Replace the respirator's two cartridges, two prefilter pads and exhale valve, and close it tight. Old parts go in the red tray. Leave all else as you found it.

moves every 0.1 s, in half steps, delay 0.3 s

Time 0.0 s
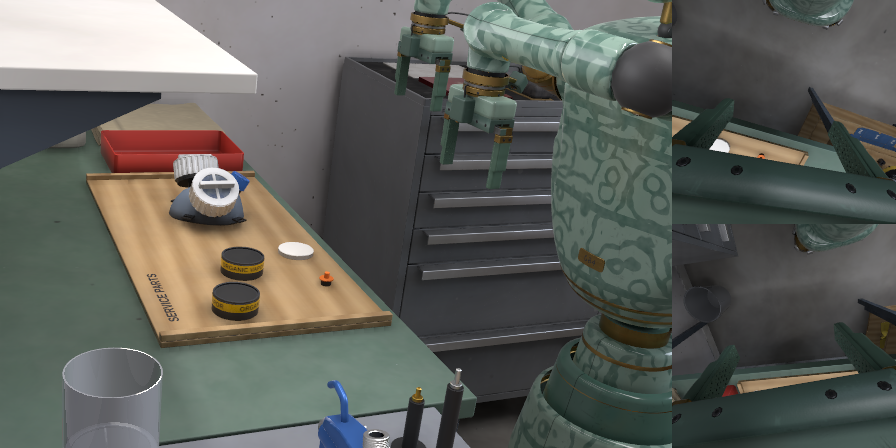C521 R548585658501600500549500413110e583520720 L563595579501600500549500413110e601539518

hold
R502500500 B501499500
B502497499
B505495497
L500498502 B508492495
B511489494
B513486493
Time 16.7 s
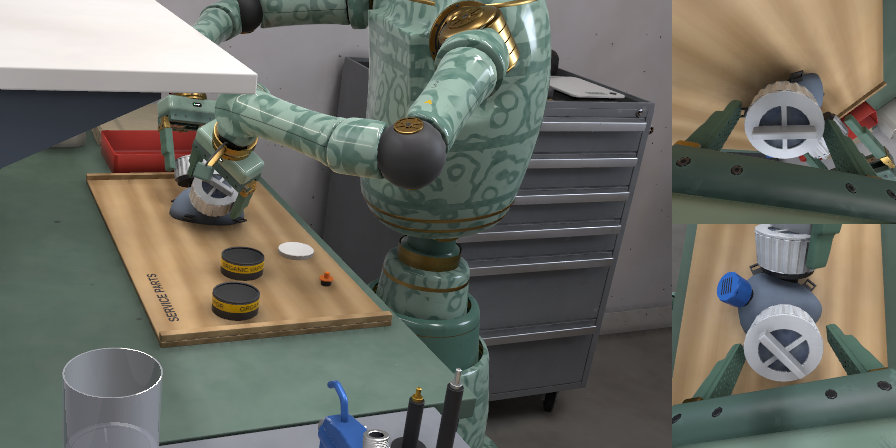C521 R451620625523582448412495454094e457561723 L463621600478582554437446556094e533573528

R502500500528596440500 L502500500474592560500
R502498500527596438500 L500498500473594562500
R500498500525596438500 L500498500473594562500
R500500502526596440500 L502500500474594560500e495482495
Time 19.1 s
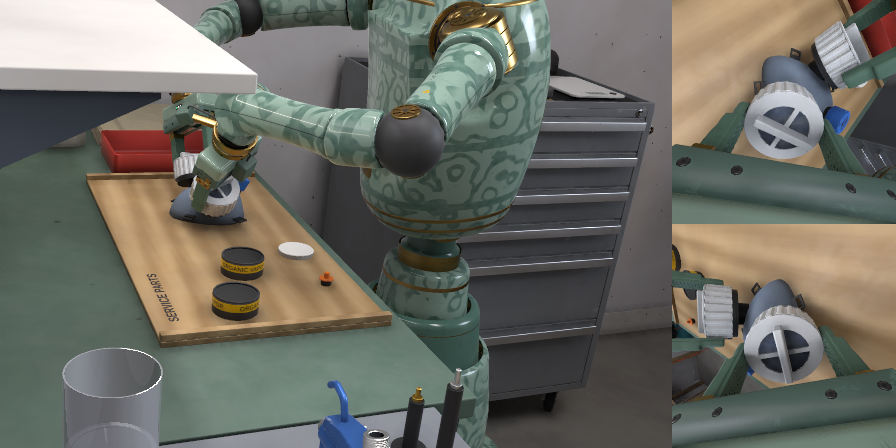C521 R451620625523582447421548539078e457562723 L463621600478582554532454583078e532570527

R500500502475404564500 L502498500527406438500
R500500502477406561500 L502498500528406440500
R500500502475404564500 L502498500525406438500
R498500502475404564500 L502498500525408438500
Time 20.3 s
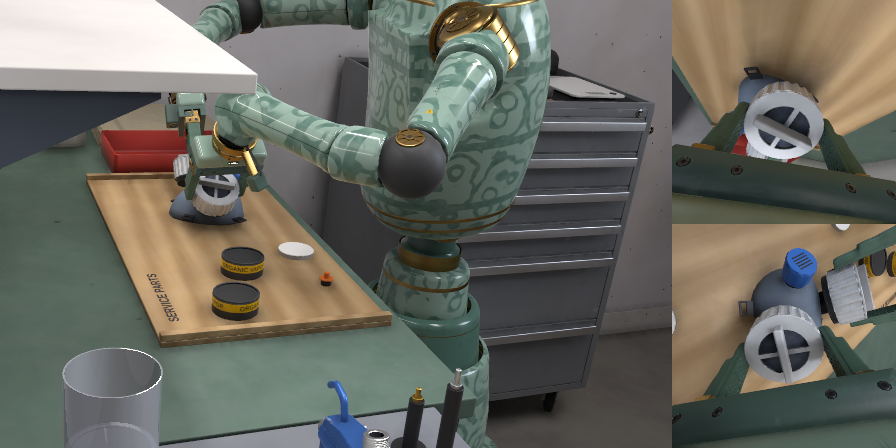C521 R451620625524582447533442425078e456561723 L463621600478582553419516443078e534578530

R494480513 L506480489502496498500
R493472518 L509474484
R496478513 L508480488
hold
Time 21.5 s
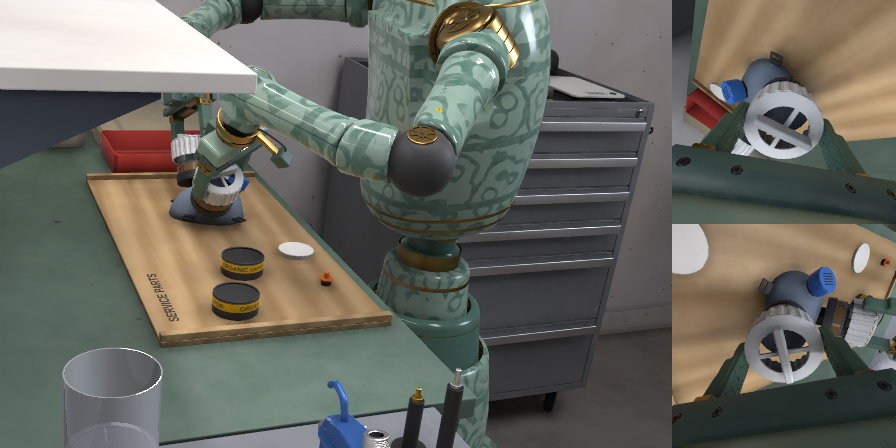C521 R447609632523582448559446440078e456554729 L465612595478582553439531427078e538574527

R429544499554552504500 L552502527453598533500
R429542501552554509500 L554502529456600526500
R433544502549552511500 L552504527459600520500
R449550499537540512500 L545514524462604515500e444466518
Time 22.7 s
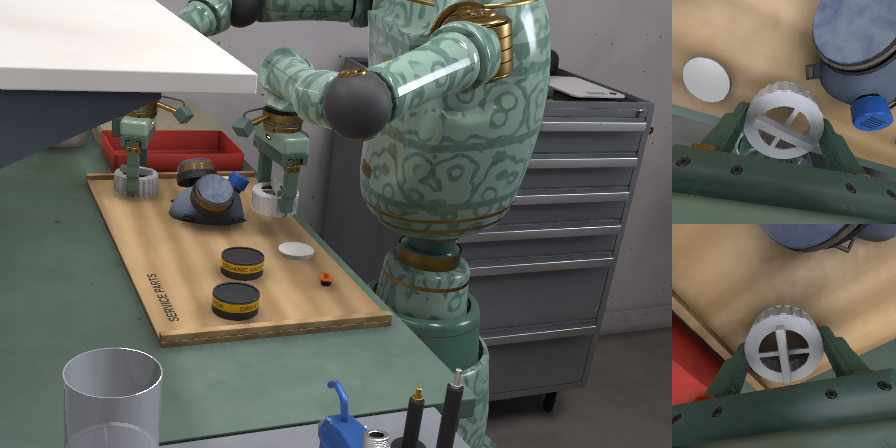C521 R423632633501600500506500400089e458553692 L489627605500600501456499590078e513562536

L500512500500498500515
R500500500
hold
hold
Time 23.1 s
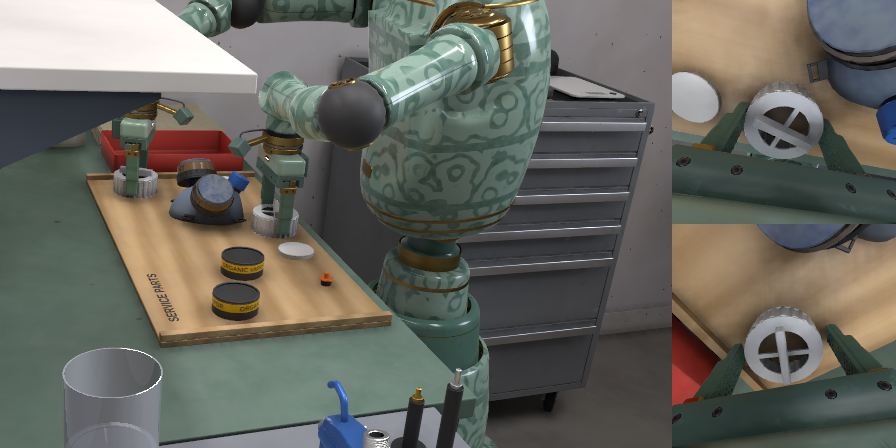C521 R423632633501600500506500400093e458554692 L489633605501600500461500592080e513565537

hold
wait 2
R502470500 L502456500
R504438499496498501500 L498414500503500506500
R514408497480490493500 L480400493513496526500
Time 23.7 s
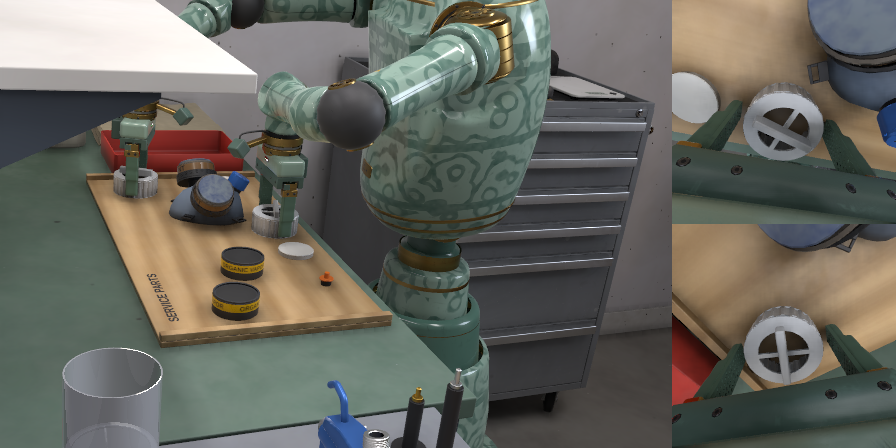C521 R423632633501600500506500400093e458554692 L489634605501600500460500592093e512565537

R533400494461482485491 L459416485525490546490
R561414491450476481500 L436446473533488557500
R588440492444476482500 L418470464535488559500e608514447
R605482495444476484500 L410482456535488559500e606518460
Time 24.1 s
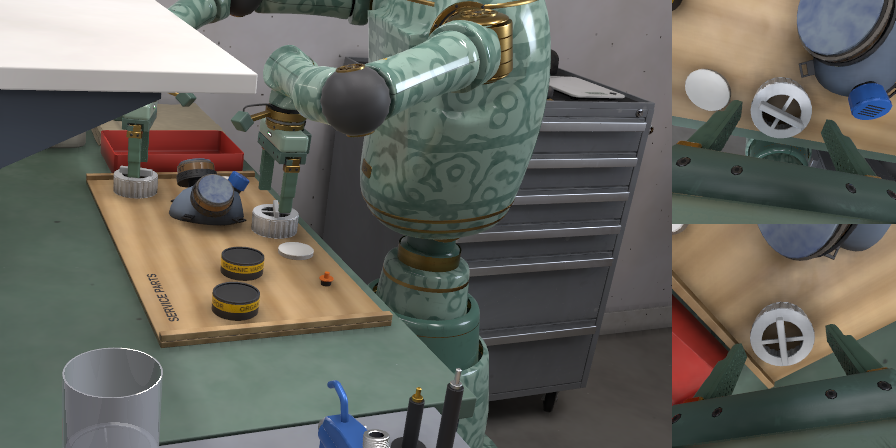C521 R425619633504599490510490401092e455545703 L486618604488599506459489591092e520558531

R604508499447478487500 L412486455533490557500
R569514499466488490500 L446492469521494537500
R528506499485496495500 L481496485509498517500
L497498496
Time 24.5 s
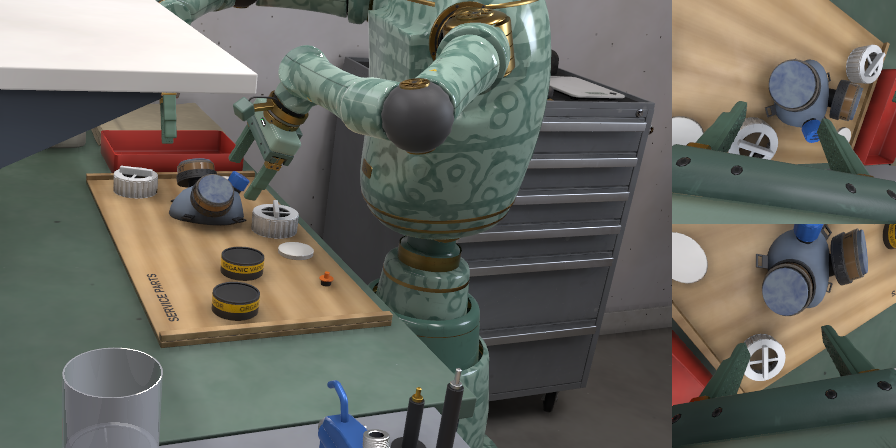C521 R443610631519588456523452415084e456553726 L469612597450582527463452579083e540562522

hold
R502502498 L499502504
R508520486 L496518513
R511538473500498498500 L491534520500498500500
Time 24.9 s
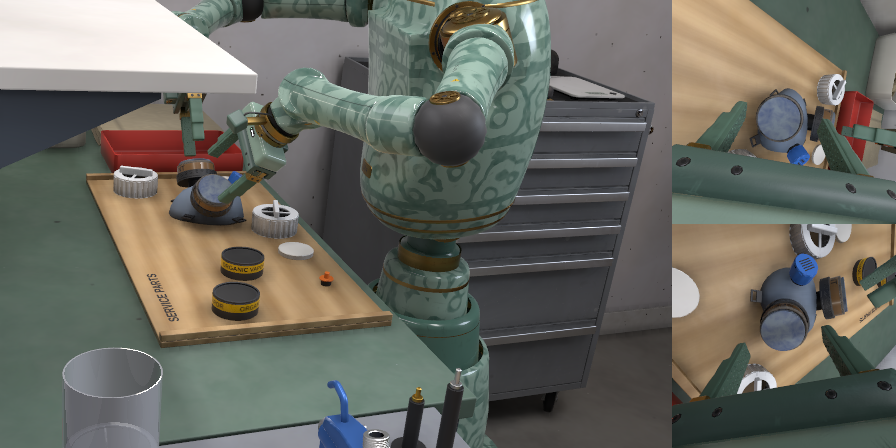C521 R449611631523582447525443422084e457556729 L464611594440574531468442575083e544563521

R515544471 L488540525
R512536475 L490536522
R508520486 L495522515
R503508495
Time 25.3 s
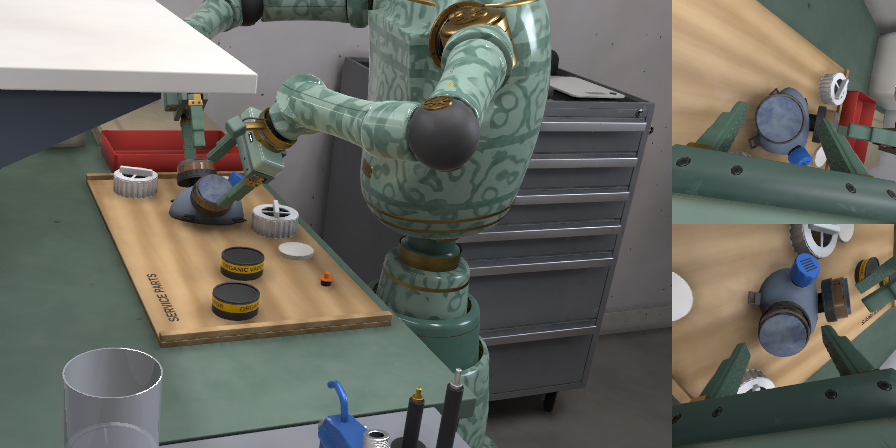C521 R450616628524581447525442422084e456560724 L463616597440574531468442575083e540567524

R502502500 L502500502
hold
hold
R502498500500500500468 L500498500498500500468
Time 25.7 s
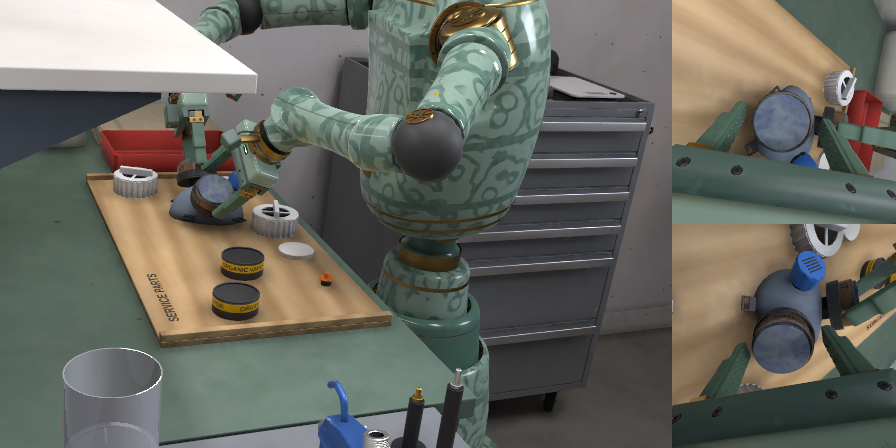C521 R451620625524581447525442422084e457562722 L462620599440573531468442575083e538570525

hold
L500500502500500500500
R500500500
hold
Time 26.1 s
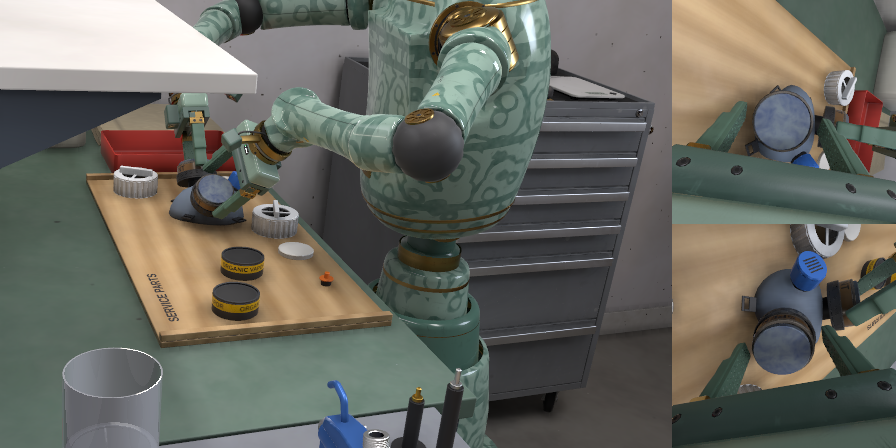C521 R451620625524581447525442422065e457562722 L462620599439574530468443575064e538570525

hold
R499492504
R498486509
R496480511
R494480513
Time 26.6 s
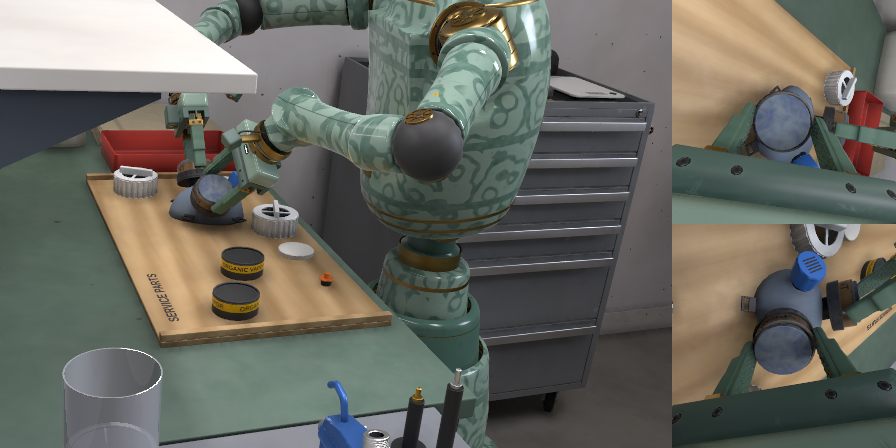C521 R451620625524581447525442422064e457561723 L462620599439573530468442575064e538570525

R494480513
R496480513
R495474515
R491470518
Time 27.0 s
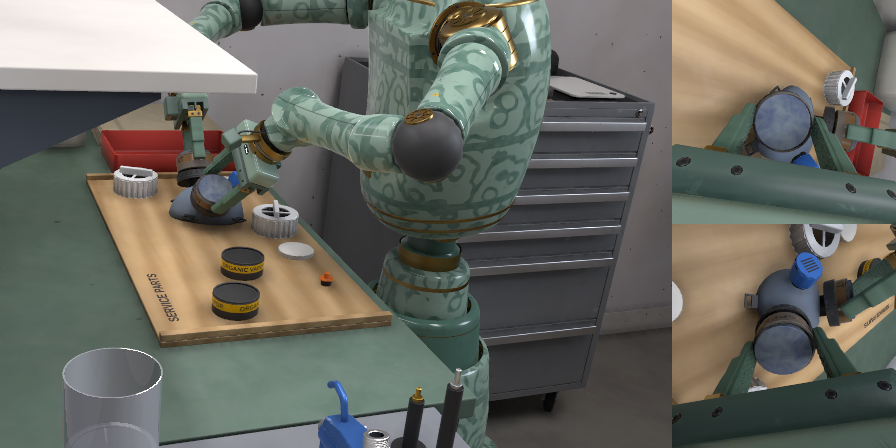C521 R450616628524581447525442422064e457559725 L462620599439573530468442575064e538570525

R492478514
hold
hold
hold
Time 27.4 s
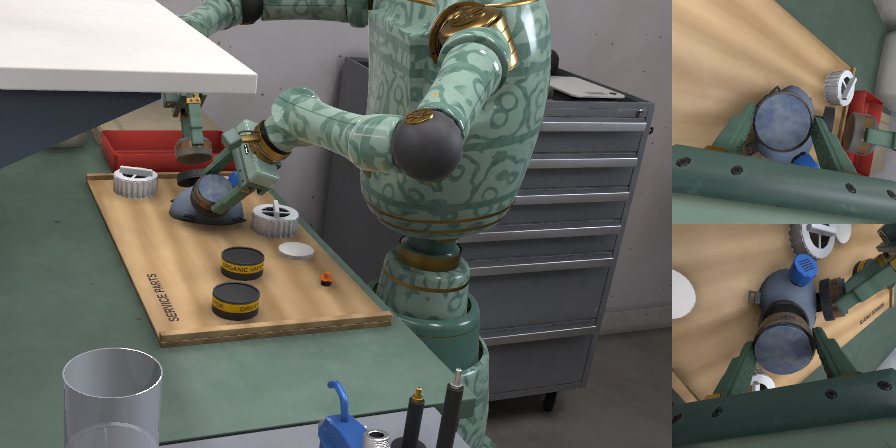C521 R449611631524581447525442422064e457557728 L462620599439574530468442575064e538570525

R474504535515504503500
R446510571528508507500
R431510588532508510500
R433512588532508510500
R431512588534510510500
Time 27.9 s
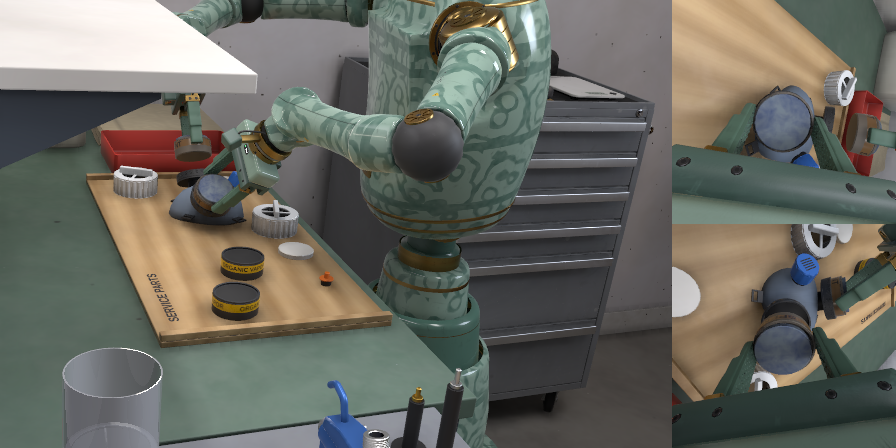C521 R445612635522585452524448418064e457553730 L462620599439573530468442575064e538570525

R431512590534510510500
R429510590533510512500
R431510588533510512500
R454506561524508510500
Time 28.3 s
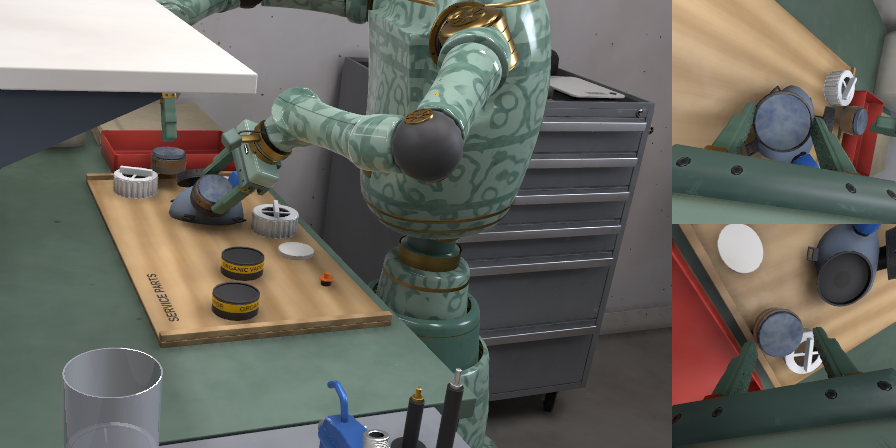C521 R431614653513595472521470407057e457546731 L462620599439574530468442575064e538570525

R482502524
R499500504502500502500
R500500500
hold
